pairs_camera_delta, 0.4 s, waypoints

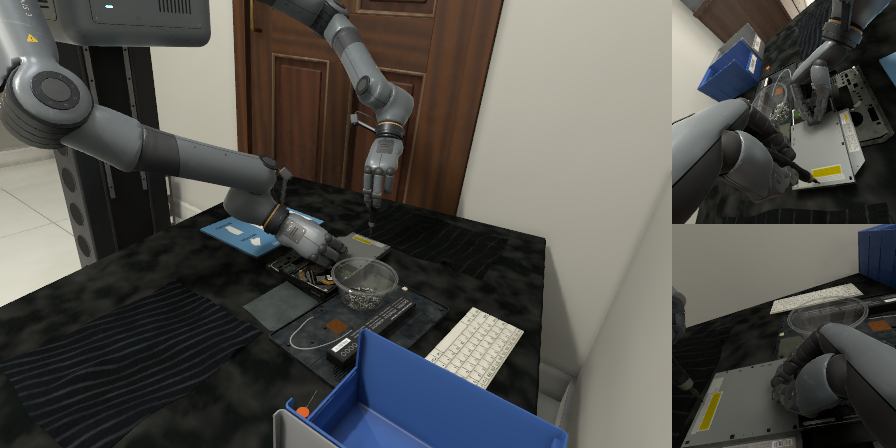R 5 57 861, 59 41 70, 58 39 -72, 0, tips 17 42 123, 24 53 125, 6 44 71, -13 41 63. L 84 -54 903, -3 90 43, 23 -41 88, 8, tips 16 -34 123, 24 -58 124, 6 -59 124, -14 -43 56. Base. Camera 960, 7 -90 -44

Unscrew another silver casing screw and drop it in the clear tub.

R: position x=+0 y=+1 z=+0 rotation rx=-0.1 ry=+0.0 rz=+0.1 grip=+1 thumb thumb_x=-1 thumb_y=+1 thumb_z=-1 index index_x=+0 index_y=-3 index_z=+0 middle middle_x=+0 middle_y=+0 middle_z=+0 ring ring_x=+0 ring_y=+0 ring_z=+0 | L: position x=+3 y=+1 z=+1 rotation rx=+2.1 ry=-29.5 rz=-14.9 grip=-8 thumb thumb_x=+4 thumb_y=-35 thumb_z=-17 index index_x=-1 index_y=+19 index_z=-9 middle middle_x=+0 middle_y=+20 middle_z=-12 ring ring_x=+0 ring_y=+0 ring_z=+0 | base forward=+0 left=+0 turn_left=+0.0
